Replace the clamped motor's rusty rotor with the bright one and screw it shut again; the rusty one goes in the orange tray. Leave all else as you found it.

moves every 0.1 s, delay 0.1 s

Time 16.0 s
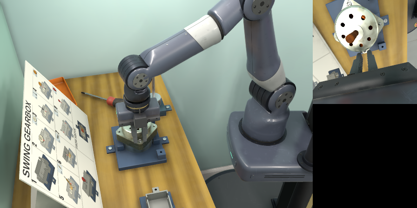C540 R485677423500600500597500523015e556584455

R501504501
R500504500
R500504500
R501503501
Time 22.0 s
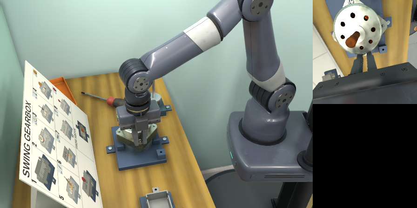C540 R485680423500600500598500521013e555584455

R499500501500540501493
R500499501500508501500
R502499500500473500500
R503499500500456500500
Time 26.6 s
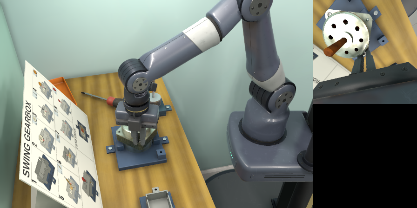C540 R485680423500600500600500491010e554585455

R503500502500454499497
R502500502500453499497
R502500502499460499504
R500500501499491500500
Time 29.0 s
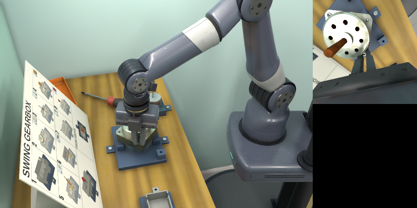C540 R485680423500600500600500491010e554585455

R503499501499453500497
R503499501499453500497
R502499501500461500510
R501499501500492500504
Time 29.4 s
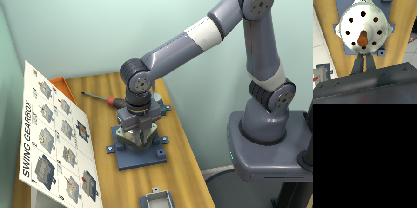C540 R486680423500600500583500555010e555584455

R499499500500526500500
R498499500500544500500
R499500500500547500500
R499500501500547500500
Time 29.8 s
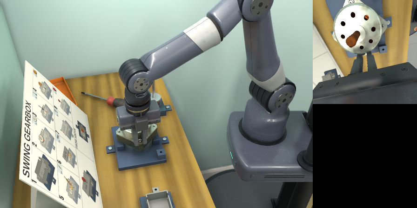C540 R485680423500600500598500521014e555584455

R499499501500540501493
R500499501500508501500
R502499501500473500500
R503499501500456499500
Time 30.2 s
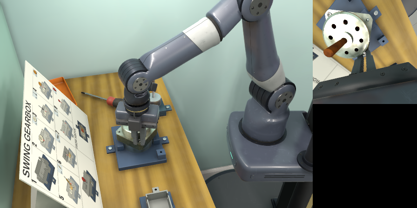C540 R485680423500600500600500491010e554585455

R503499501500454499497
R503499502500454500497
R502499502499460500504
R501499501500492500500
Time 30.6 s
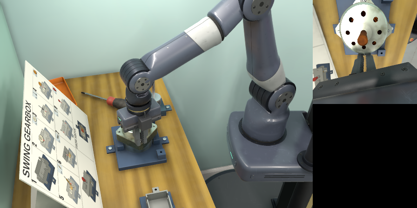C540 R486680423500600500583500556010e555584455

R499499500500527500500
R498500499500544500500
R498500500500546500500
R499500501500546500500
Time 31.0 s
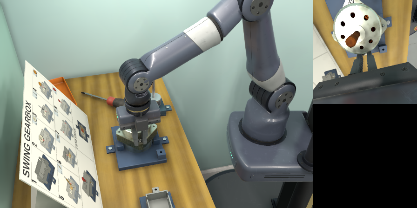C540 R485680423500600500598500521014e555584455

R499499501500540501493
R501499501500508500500
R502499501500473500500
R503499501500456500500
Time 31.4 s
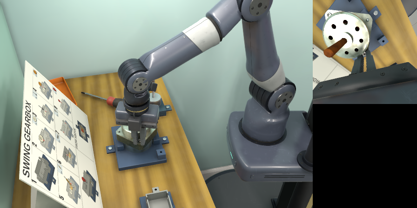C540 R485680423500600500600500490010e554585455

R503499501500453500497
R503499501500453499497
R502499502500460499504
R501499501500492500500
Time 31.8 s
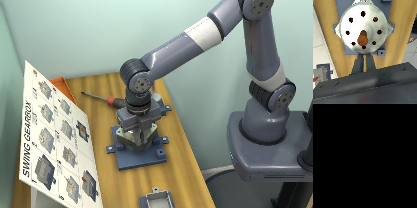C540 R486680423500600501583500555011e555584455

R499500500500526500500
R499500500500543500500
R498500500500547501500
R499499501500547501500
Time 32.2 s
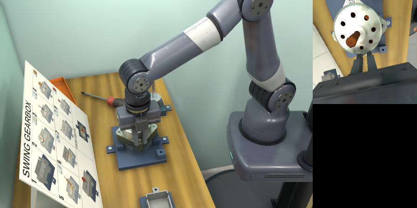C540 R485680423500600500598500522014e555584455

R499499501500541500493
R500499501500509500500
R502500500500473500500
R503500501499456500500
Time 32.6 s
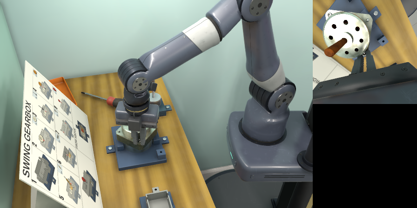C540 R485680423500600501600500491010e554585455

R503500501499454500500
R503500501500454500497
R502500502500457499497
R501500501500474499497
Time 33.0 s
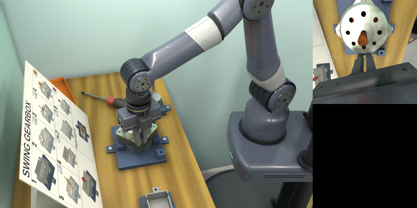C540 R486680423499600500582500557010e555584455

R501500501500491500500
R500500500500498500497
R500500500500500500497
hold
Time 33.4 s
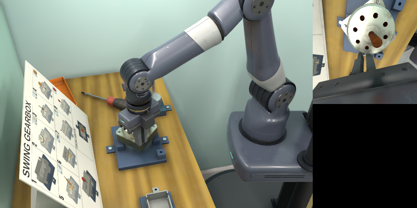C540 R486680423500600500573500569010e555584455

R500500500500500500497
R500500500500500500497
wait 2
R500500500500520501504
R499500499500539501500
R498500500500545500500
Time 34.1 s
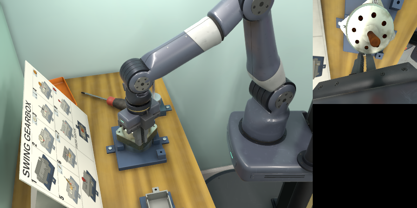C540 R486680423500600501580500560012e555584455

R498499501500546500500
R499499501500547501500
R499500501500540501493
R500500501500508500500
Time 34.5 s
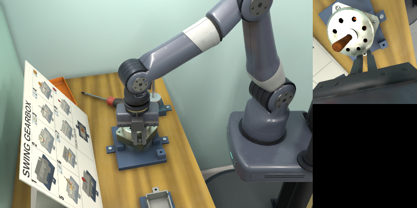C540 R485680423500600500600500495014e554585455

R502499501500474500500
R503499501499457500500
R503499501499454500500
R503499501500453500497
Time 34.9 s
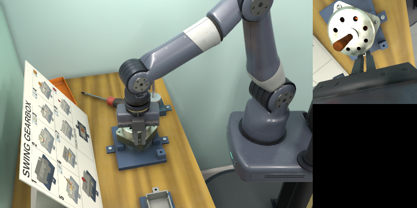C540 R485680423500600500599500516010e555584455

R502499501500459500504
R501499501500493499500
R499500500500527500500
R498500500500543500500
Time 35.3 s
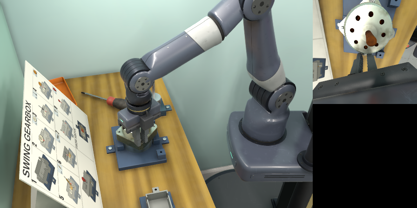C540 R486680423500600500581500558014e555584455

R499499500500546500500
R499499501500546500500
R499500501500540501493
R500500501500508500500
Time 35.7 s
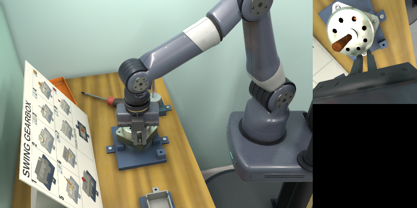C540 R485680423500600500600500496014e554585455

R502500501500474500500
R503500501500457500500
R503500501500453500497
R503500501500453499497
